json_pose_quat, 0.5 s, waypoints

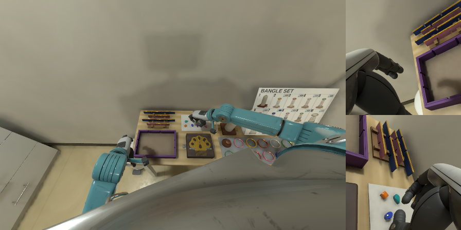R 397 -277 872, 5 2 -100, 85 52 5, 5, tips 18 32 107, 18 62 108, 6 44 74. L 319 98 951, 0 0 -100, -100 0 0, 96, tips 15 12 123, 21 -106 124, 4 -106 125. Base. Camera 99 -24 1482, 54 -19 -82, -33 -94 0
{"right": {"position": [0.397, -0.277, 0.872], "rotation": [0.016, 0.489, 0.872, 0.022], "gripper": 0.005, "thumb": [0.018, 0.032, 0.107], "index": [0.018, 0.062, 0.108], "middle": [0.006, 0.044, 0.074]}, "left": {"position": [0.319, 0.098, 0.951], "rotation": [0.000, -0.707, 0.707, 0.000], "gripper": 0.096, "thumb": [0.015, 0.012, 0.123], "index": [0.021, -0.106, 0.124], "middle": [0.004, -0.106, 0.125]}, "base": [0.000, 0.000, 0.000]}

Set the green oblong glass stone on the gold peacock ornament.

{"right": {"position": [0.443, -0.324, 0.830], "rotation": [0.011, 0.449, 0.893, 0.021], "gripper": 0.009, "thumb": [0.017, 0.030, 0.106], "index": [0.017, 0.065, 0.108]}, "left": {"position": [0.319, 0.097, 0.951]}}
